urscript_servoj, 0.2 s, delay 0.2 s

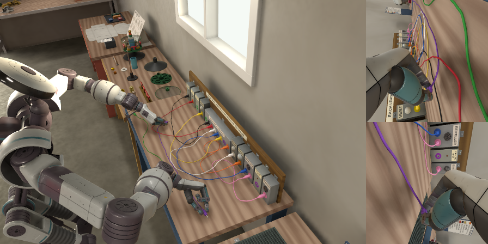R joints 119 59 -123 119 18 -89 57, 681 -420 57, 8 -78 -62, 100 8 3, 0, tips 22 43 153, 24 72 156, 9 56 80. L joints 74 73 -71 115 50 -16 -39, 716 296 45, 77 9 -63, -15 99 -4, 0, tips 19 -45 154, 24 -72 157, 9 -56 79. Torso joints 462. Base. Camera 375 -1187 1194, 24 76 -61, 93 -35 -7
servoj([2.0750, 1.0231, -2.1473, 2.0830, 0.3106, -1.5461, 0.9924]) # right
rq_move(255) # right
set_thumb([0.022, 0.043, 0.153]) # right
set_index([0.024, 0.072, 0.156]) # right
set_middle([0.009, 0.056, 0.080]) # right
servoj([1.2910, 1.2699, -1.2383, 2.0130, 0.8736, -0.2869, -0.6884]) # left
rq_move(255) # left
set_thumb([0.019, -0.045, 0.154]) # left
set_index([0.024, -0.072, 0.157]) # left
set_middle([0.009, -0.056, 0.079]) # left
set_torso([0.462])
set_base([0.000, 0.000, 0.0000])

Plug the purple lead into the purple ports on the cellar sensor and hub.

servoj([2.1263, 1.0936, -2.1486, 2.0899, 0.2452, -1.3027, 0.8317]) # right
set_thumb([0.024, 0.053, 0.150]) # right
set_index([0.026, 0.062, 0.153]) # right
servoj([1.3505, 1.1952, -1.2191, 2.0135, 0.9001, -0.3847, -0.6915]) # left
set_thumb([0.022, -0.058, 0.151]) # left
set_index([0.026, -0.058, 0.153]) # left
set_base([0.000, 0.000, -0.0001])
